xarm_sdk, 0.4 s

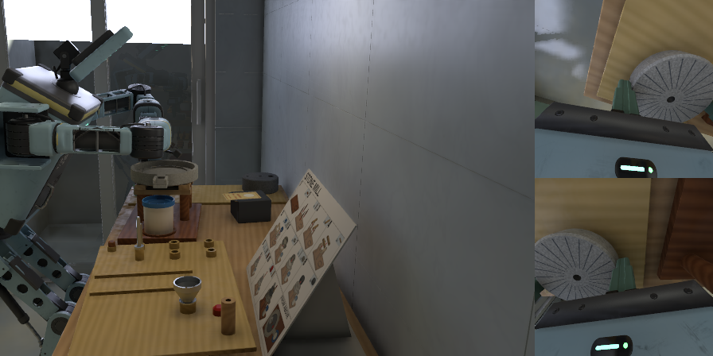R 395 51 846, 0 -2 -100, 18 -98 2, 0. L 368 206 845, 0 2 -100, 16 -99 -2, 0. Base. Camera 572 -1799 1358, 12 96 -24, 99 -12 3
right.set_servo_cartesian([395.3, 51.2, 845.7, 178.7, 0.2, 10.2])
right.set_gripper_position(0)
left.set_servo_cartesian([367.6, 206.3, 845.1, -178.7, -0.2, 9.4])
left.set_gripper_position(0)
base.move(0.0, 0.0, 0.0)

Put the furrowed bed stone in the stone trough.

right.set_servo_cartesian([392.2, 62.6, 849.7, 179.8, 0.1, 10.6])
left.set_servo_cartesian([369.5, 195.7, 849.1, -179.8, -0.2, 9.3])
base.move(0.0, -0.2, 0.0)
